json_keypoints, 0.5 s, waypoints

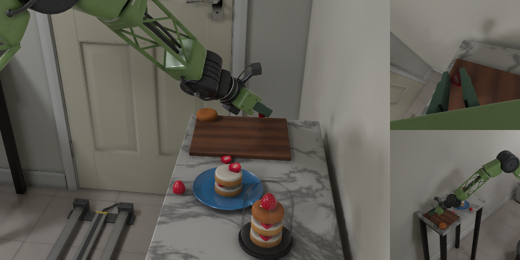R 1166 86 44, 78 -15 -60, -19 -98 0, 22. Base. Camera 361 -632 604, 54 68 -50, 78 -62 -1
{"arm": {"points": [1071.8, 104.6, 116.3, 1169.9, 106.7, 44.1, 1161.9, 65.7, 44.2]}, "base": [0.0, 0.0, 0.000]}

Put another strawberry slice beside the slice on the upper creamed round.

{"arm": {"points": [901.6, 18.3, 164.6, 999.5, 13.6, 92.3, 989.0, -26.2, 92.4]}, "base": [0.1, 0.0, 0.000]}
